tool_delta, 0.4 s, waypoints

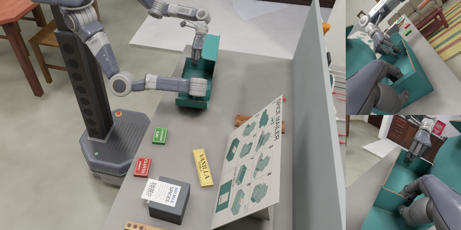R 70 901 1027, -16 95 26, 26 -21 94, 0, tips 13 45 122, 28 54 125, 5 57 124, -11 43 56, -22 42 50. L 105 893 1255, -4 96 -27, 18 28 94, 3, tips 16 -43 120, 23 -61 124, 6 -61 124, -10 -43 55, -22 -41 51. Base. Camera 942, -1 72 70, 100 1 0

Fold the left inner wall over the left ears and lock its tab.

R499496513501502500500t508532481i491481491m501482490r500500500l501499501 L500503520496501500497t500495499i499506498m500506498r500500500l500500500 B500500500
